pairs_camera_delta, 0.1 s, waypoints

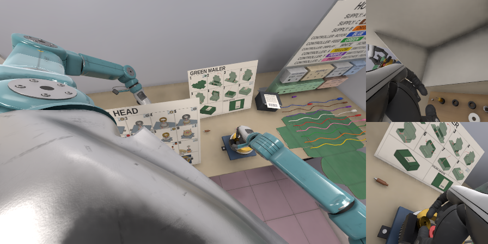R 273 92 616, 0 53 85, 17 -83 52, 10, tips 17 29 107, 18 64 108, 7 44 67. L -201 -54 701, 0 53 85, -75 -56 35, 11, tips 17 -28 107, 18 -66 107, 6 -44 74. Base. Head 39 58. Camera 674, 0 -53 -85

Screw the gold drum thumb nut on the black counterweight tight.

R: position x=-2 y=+0 z=+0 rotation rx=+0.2 ry=+15.4 rz=+24.5 grip=-10 thumb thumb_x=+1 thumb_y=+5 thumb_z=-3 index index_x=+1 index_y=-8 index_z=-3 middle middle_x=+0 middle_y=+1 middle_z=-2 | L: position x=+0 y=+0 z=+0 grip=+1 thumb thumb_x=+0 thumb_y=+0 thumb_z=+0 index index_x=+0 index_y=+0 index_z=+0 middle middle_x=+0 middle_y=+0 middle_z=-1 | base forward=+0 left=+0 turn_left=+0.0
